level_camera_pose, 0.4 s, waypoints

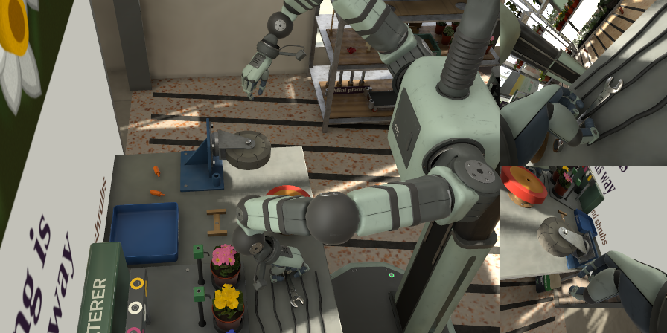R 31 922 1171, -1 100 1, -71 0 -70, 11, tips 13 23 105, 13 56 105, 5 37 62, -8 34 55. L 107 1082 672, 0 100 -1, -96 0 -28, 14, tips 14 -21 90, 14 -58 91, 5 -37 62, -8 -34 56. Base. Camera 1082, 1 72 69, 100 -2 0
R508730543499600501429500430011t500500500i500500500m500500500r500500500 L527771418500600499404500472014t500500500i500500500m500500500r500500500 B500500500

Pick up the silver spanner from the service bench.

Rm501500500 L527771418500600499404500472013
